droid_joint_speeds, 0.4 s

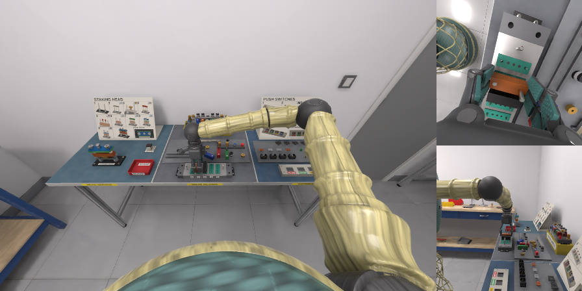R joints 95 28 74 107 -90 -75 -3, 679 9 56, 1 0 -100, 99 -16 1, 68. Torso joints 687. Head -10 42. Camera 133 -14 684, 73 -13 -67, -17 -99 0

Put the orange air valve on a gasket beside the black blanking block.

[-0.03, 0.00, 0.00, -0.01, -0.03, 0.01, 0.00, 0.45, 0.000, 0.00, 0.00]
